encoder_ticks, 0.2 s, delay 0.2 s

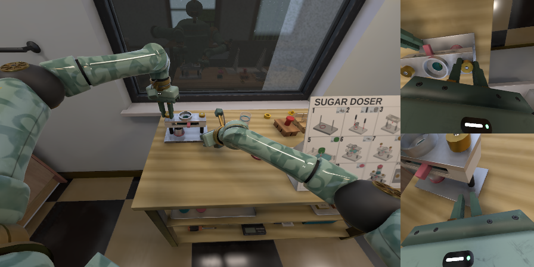R joints 86 2 -85 73 64 -47 -142, 622 175 31, 44 64 -62, 81 -58 -2, 14. L joints 118 49 -101 80 135 -109 69, 597 334 122, 0 -1 -100, -6 100 -1, 25. Torso joints 199. Base. Camera 207 32 438, 69 28 -67, 37 -93 0
3027,2068,1085,2880,2776,1518,432,14,3396,2605,896,2962,3580,803,2838,25,199,0,0,2048

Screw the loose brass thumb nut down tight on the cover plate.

3026,2067,1083,2876,2781,1519,427,14,3321,2611,1014,2966,3552,742,2297,0,198,0,0,2048
